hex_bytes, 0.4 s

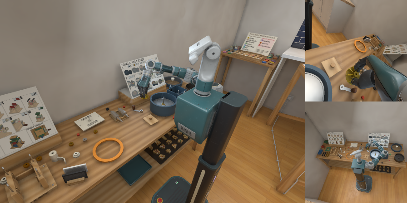R -28 629 1034, -1 100 0, -40 0 -92, 24, tips 15 33 126, 24 71 126, 7 72 126, -10 43 56, -22 41 51. Base. Camera 815, 3 55 83, 100 -5 0

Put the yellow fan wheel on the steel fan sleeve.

A6540E80A8057E851FE8D800800800800800800800800800800800800800800800800800800
